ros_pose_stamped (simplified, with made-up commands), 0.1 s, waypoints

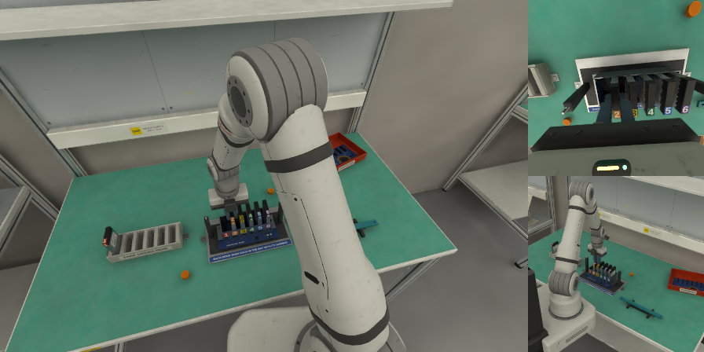R 457 226 112, 0 0 -100, 19 -98 0, 13. Base. Camera 0 144 776, 69 -3 -73, -5 -100 0
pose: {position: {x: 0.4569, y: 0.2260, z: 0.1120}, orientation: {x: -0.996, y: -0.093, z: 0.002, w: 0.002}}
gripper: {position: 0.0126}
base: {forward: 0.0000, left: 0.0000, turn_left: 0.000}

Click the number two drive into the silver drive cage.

pose: {position: {x: 0.4572, y: 0.2271, z: 0.1158}, orientation: {x: -0.995, y: -0.097, z: 0.002, w: -0.003}}
gripper: {position: 0.0000}
base: {forward: 0.0003, left: 0.0000, turn_left: 0.000}
